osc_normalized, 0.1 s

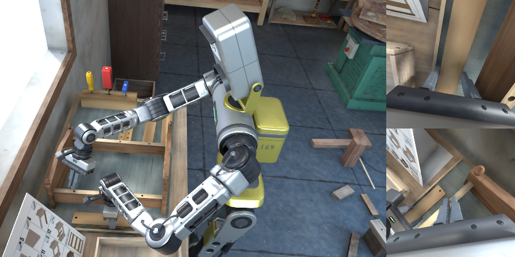R 593 89 136, 23 37 -90, 85 -52 0, 6. L 442 157 29, 0 1 -100, -2 -100 -1, 49. Base. Camera 285 884 1166, -9 -74 -67, -99 2 11

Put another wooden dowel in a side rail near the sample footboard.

[-0.003, -0.005, -0.013, 0.000, 0.000, 0.000, 1.00, 0.000, 0.000, 0.000, 0.000, 0.000, 0.000, 0.28, 0.000, 0.000, 0.000]
